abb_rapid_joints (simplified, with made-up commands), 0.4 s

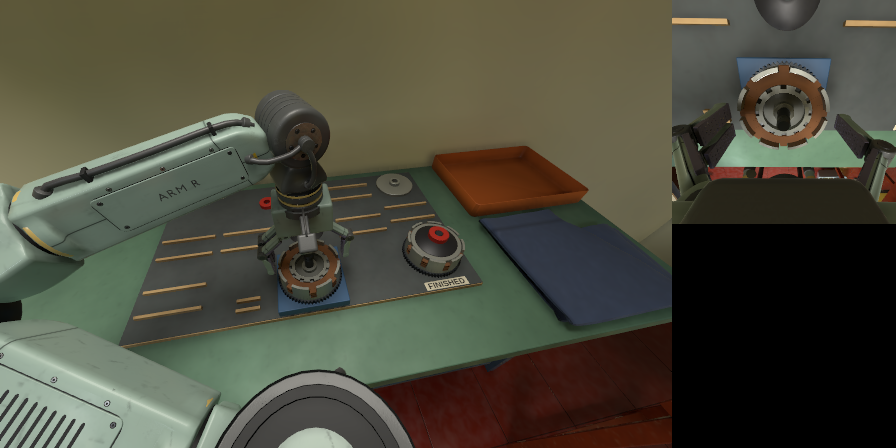R joints -69 105 61 134 -121 -98 -72, 519 -17 936, 0 0 -100, 0 -100 0, 120. Torso joints 581. Base. Camera 236 -15 1312, 69 -13 -71, -18 -98 0
MoveAbsJ [-69.0,105.5,61.5,134.1,-121.2,-98.1,-71.6], v10, fine, tool0;
g_MoveTo 120.0;
Set_torso [580.9];
Set_base [0.0,0.0,0.0];

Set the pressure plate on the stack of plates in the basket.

MoveAbsJ [-64.4,110.2,59.7,126.7,-124.7,-99.7,-73.7], v150, fine, tool0;
g_MoveTo 76.2;
Set_base [-0.1,0.0,0.0];
